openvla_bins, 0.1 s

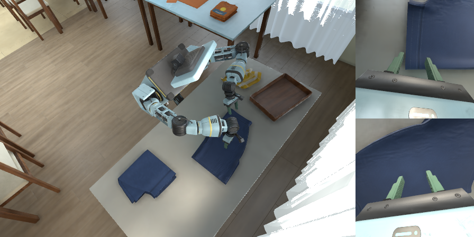R 337 163 1454, 8 60 79, -59 67 -46, 58. L 403 -60 1585, 29 74 61, -78 55 -29, 56. Base. Camera 1404, -11 -53 -84

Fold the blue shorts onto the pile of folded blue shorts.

130 125 132 129 130 135 135 126 126 131 124 124 123 130 128 128 128
